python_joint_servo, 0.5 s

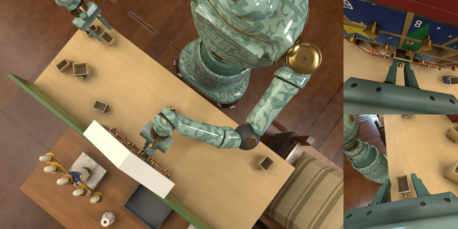R joints 87 92 -96 93 162 -88 -78, 380 -430 91, 0 70 -71, 100 0 0, 52. L joints 83 10 -65 85 76 -116 100, 634 22 172, 55 0 -84, 0 -100 0, 18. Torso joints 254. Base. Camera 569 84 1335, -8 -6 -100, -62 79 0
right.servo_j([1.512, 1.599, -1.680, 1.628, 2.821, -1.534, -1.366])
right.gripper.move(0.052)
left.servo_j([1.442, 0.167, -1.134, 1.485, 1.334, -2.020, 1.750])
left.gripper.move(0.018)
torso.move(0.254)
base.move(0.000, 0.000, 0.000)

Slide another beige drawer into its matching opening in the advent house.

right.servo_j([1.525, 1.624, -1.625, 1.645, 2.674, -1.562, -1.277])
left.servo_j([1.459, 0.135, -1.121, 1.368, 1.287, -1.940, 1.646])
